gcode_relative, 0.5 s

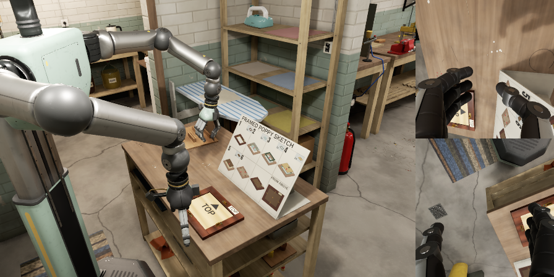R 525 -195 201, -1 0 -100, -36 93 0, 126, tips 0 -75 145, 23 74 147, 0 74 147, -23 74 147. L 504 382 187, -14 -10 -99, 78 60 -17, 36, tips 0 27 145, 23 -27 147, 0 -27 147, -23 -27 147. Base. Camera 751 -869 878, -17 86 -48, 99 16 -5

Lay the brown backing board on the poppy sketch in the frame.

T1 G91 G1 X0.0 Y0.3 Z0.1 A-0.1 B0.0 C0.0 S126.1
T2 G91 G1 X-28.4 Y130.0 Z2.3 A2.1 B-2.6 C-2.1 S39.0
